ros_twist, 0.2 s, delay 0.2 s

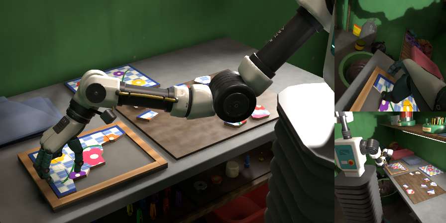R 628 -153 918, 3 1 -100, 88 48 3, 55, tips 15 11 124, 24 81 125, 6 81 125, -10 40 62, -21 39 57. Base. Camera 446 771 1599, -6 -87 -49, -100 8 -1

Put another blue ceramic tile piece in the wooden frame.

twist: {linear: {x: -0.028, y: -0.060, z: 0.012}, angular: {x: 0.00, y: 0.00, z: -0.04}}
gripper: {position: 0.060}
thumb: {thumb_x: 0.001, thumb_y: -0.008, thumb_z: 0.000}
index: {index_x: 0.000, index_y: 0.015, index_z: 0.000}
middle: {middle_x: 0.000, middle_y: 0.016, middle_z: 0.000}
ring: {ring_x: 0.000, ring_y: 0.000, ring_z: 0.000}
little: {little_x: -0.001, little_y: 0.000, little_z: 0.005}
cmd_vel: {linear: {x: 0.000, y: 0.000}, angular: {z: 0.00}}
